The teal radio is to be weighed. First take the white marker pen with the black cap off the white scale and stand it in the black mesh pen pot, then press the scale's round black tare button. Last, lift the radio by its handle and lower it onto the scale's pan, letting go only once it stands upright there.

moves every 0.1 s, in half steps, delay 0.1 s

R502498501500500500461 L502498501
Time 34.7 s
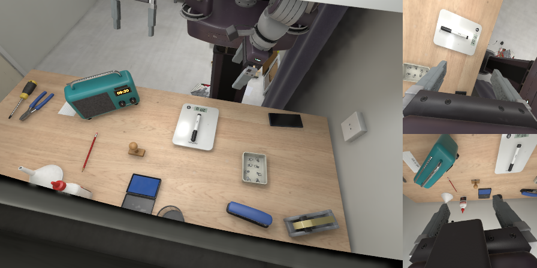C560 R452588395485589457599511489094e501495457 L531606371471595514505487599094e573502406

R502502501503498502500 L507500498496498499500
R502504504507494508500 L513500490491496498500
R503510502511486518500 L527500478482492497500
R501516498516476529500 L545502464472486494500
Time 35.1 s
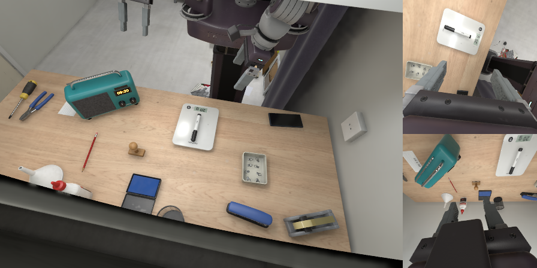C560 R452589395483590460599515493055e501495457 L533606369472596509503492600094e574502407

R511524486510464537500 L567504447460478493500
R521528468499452542500 L586506432449472492500
R528528466495450536500 L588504436450472493500
R529526472494458528500e491512486 L574502451461478496500
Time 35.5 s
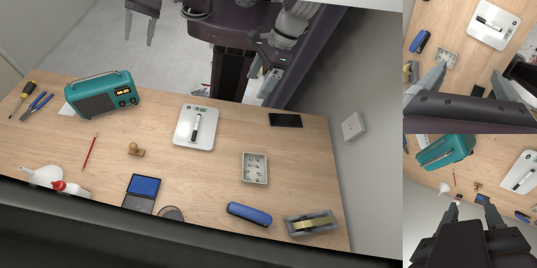C560 R454595390470585457588542522055e498495455 L548607357478594474486523596094e579499412

R528524476495464524500 L564504461470480497500
R528522476494466521500 L568506463472480497500
R533528472495460526500 L583512459470478497500
R543538470496452532500 L597520457468474499500
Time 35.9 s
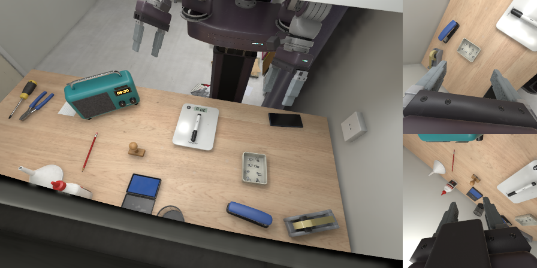C560 R460601385470578445570558543055e496497451 L562607348486586450472545585094e583500414

R550546467498446536500 L606526455473472500500
R554554468502442541500 L615534456479470502500
R558560473505442546500 L609540464485470504500
R558562479507442550500 L595542473492474507500
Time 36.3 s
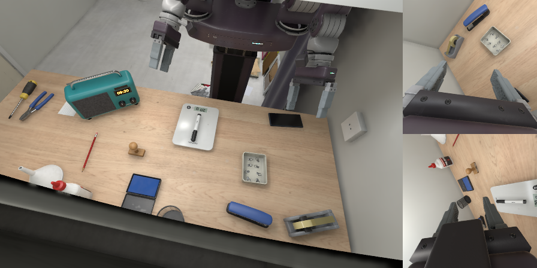C560 R471612378474569433528572564055e491503435 L585614338496575434456558569094e588506405

R556566482509442552500 L575538483498480506500
R554568488512444551500 L549526492500486503500
R554570495514444551500 L526514499502492501500
R551570498517444550500 L510504503
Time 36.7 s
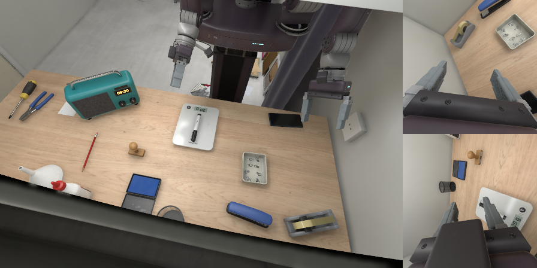C560 R483626373478565428471566569055e494518413 L599621334502574433445557562094e595512396

R550572500517446550500 L503500502
R550574503520446550500
R548572506521446548500
R544572508521446546500
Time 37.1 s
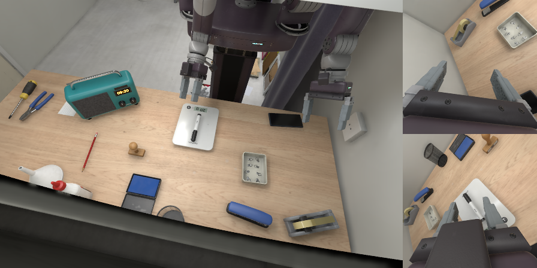C560 R494642373482568429424537554055e505534401 L600622334502575433445556561094e596513395

R540566510520450540500
R532556511518458533500
R523542510513468522500
R515526506509478514500
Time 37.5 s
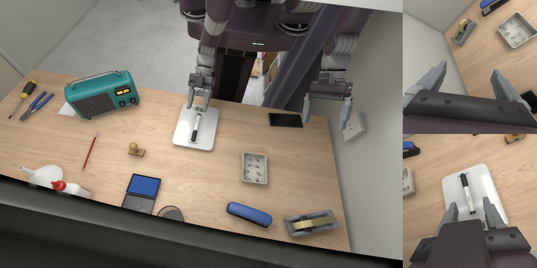C560 R502656374486573433404506526055e515547395 L600622334502574433445556561094e596513395

R508514506506486509500
R502504504
hold
hold
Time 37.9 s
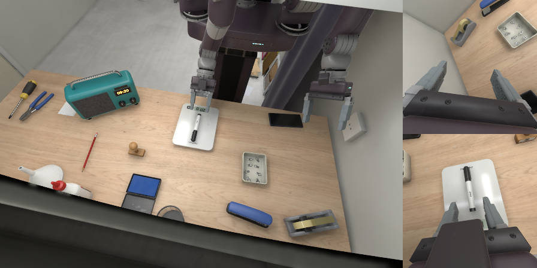C560 R504659375488574434401499517055e517550394 L600622334502574433445556561094e596513395

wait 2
L498496503
R498498503
L499496504
hold
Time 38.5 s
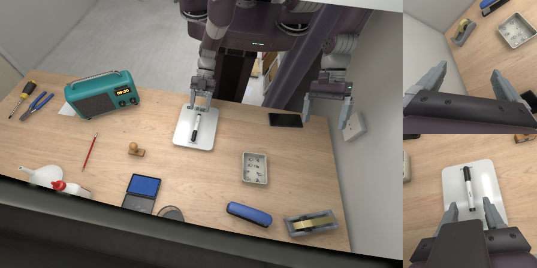C560 R504659375488574434402500517055e517550394 L600621335502574433445556561094e596513395

hold
hold
R498506499500500500481
R499516494 L498498503
R498528489
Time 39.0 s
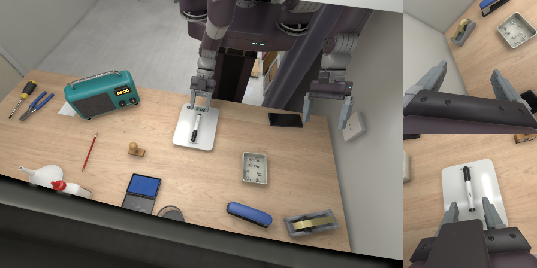C560 R504660375488574434402500517037e516551394 L600621335502574433445556561094e596513395

R498536486
R497532490498498499500
R498522493
R498514496
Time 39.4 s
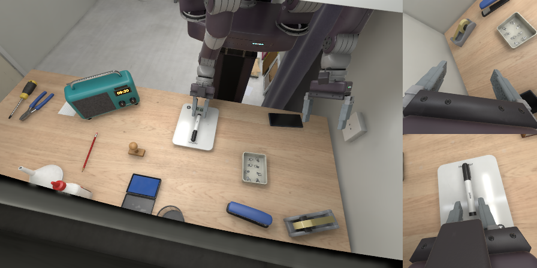C560 R503667372489574434401500517036e515558391 L600621335502575433445556561094e596512395

R500512497500500500464
hold
hold
hold
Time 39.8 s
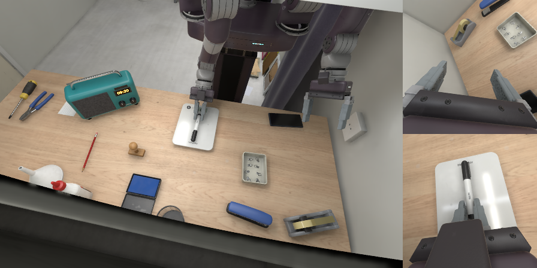C560 R503670371489574434401500517015e515561391 L600621335502574433445556561094e596512395

R499496502
R499486502500502497500
R500470503499502492500
R500444503498502486500
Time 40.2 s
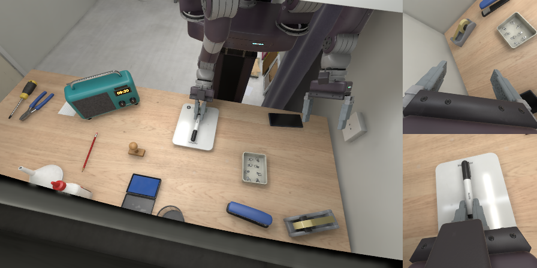C560 R503669371489574434401501517015e514559391 L600621335502575433445556561094e596512395

R500418500496506479500
R500394493494512471500
R499382482495520464500
R493392460495532454500
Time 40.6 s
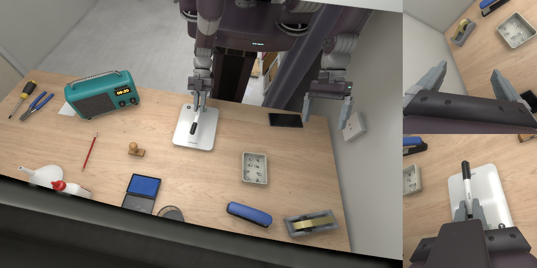C560 R504652370497574433404516522015e508542396 L600621335502575433445556561094e596512395

R488412439497542448500
R484436421496550445500
R481460411496554445500
R479476407498556446500
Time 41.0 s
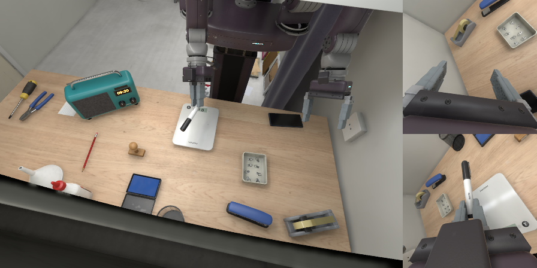C560 R502633358504572431427550548015e499522405 L599621335502574433445556561094e596513395

R479480407498558446500
R478482409495558446500
R480484410495556446500
R480484410496556445500
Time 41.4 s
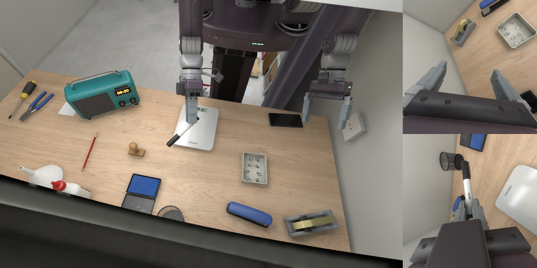C560 R497629337502570428479570568015e496523401 L599621335502574433445556561094e596512395

R481484408496556445500
R481484408494556445500
R479484407494556445500
R479484407493556442500
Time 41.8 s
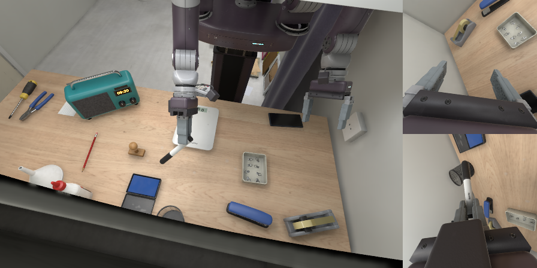C560 R493626316500568427537568563015e495527395 L599621335502574433445556561094e596512395

R480484410492554444500
R480484413492552444500
R482484414492550447500
R485486426492544454500
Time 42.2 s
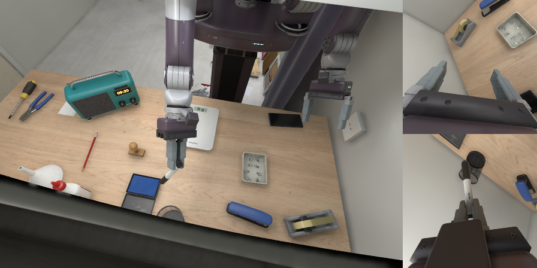C560 R489623296497566425583544535015e493535388 L599621335502574433445556561094e596512396

R488488443493534462500
R490492463495524474500
R496494479496514485500
R499496492
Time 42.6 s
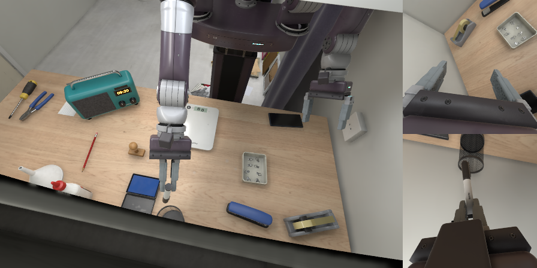C560 R486620282495564423598518509015e492542383 L599621335502574433445556561094e596512396

hold
R500500503500500500500
hold
R502498501
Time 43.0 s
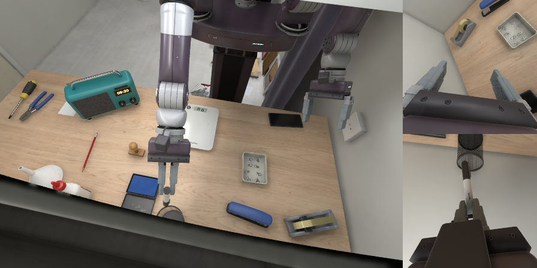C560 R486620281495564423599516507015e492543382 L600621335502574433445556561094e596512396

R500500493497500500500
R499506482494500501500
R500522470492500501500
R499540464490500500500
